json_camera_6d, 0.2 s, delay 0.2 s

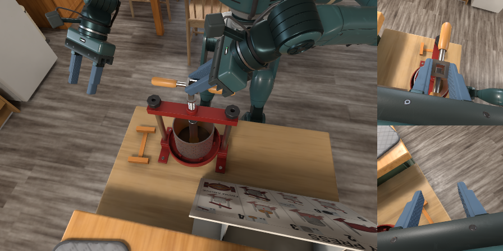R -269 -105 541, -36 87 33, -84 -46 29, 56. L 10 -89 449, -67 25 70, 20 -85 49, 26. Base. Camera 1472, -4 -50 -86
{"right": {"position": [-0.269, -0.105, 0.541], "rotation": [-0.406, 0.176, -0.897, -0.840, -0.458, 0.290], "gripper": 0.056}, "left": {"position": [0.010, -0.089, 0.449], "rotation": [-0.718, -0.466, -0.517, 0.199, -0.849, 0.489], "gripper": 0.026}, "base": [0.000, 0.000, 0.000]}

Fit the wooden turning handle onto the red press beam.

{"right": {"position": [-0.268, -0.105, 0.541], "rotation": [-0.406, 0.176, -0.897, -0.840, -0.458, 0.290], "gripper": 0.056}, "left": {"position": [0.007, -0.084, 0.461], "rotation": [-0.717, -0.466, -0.518, 0.199, -0.849, 0.489], "gripper": 0.000}, "base": [0.000, 0.000, 0.000]}
